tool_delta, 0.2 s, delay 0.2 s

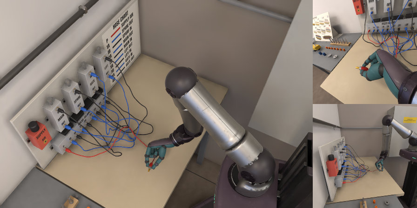R -24 1199 574, -32 65 -69, -91 0 42, 2, tips 15 35 124, 16 60 126, 7 45 63, -10 43 57, -22 42 51. Base. Camera 1280, 0 80 59, 100 0 0

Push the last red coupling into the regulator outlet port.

R547554514465507528498t500509497i501492497m500500500r500500499l500500500 B500500500
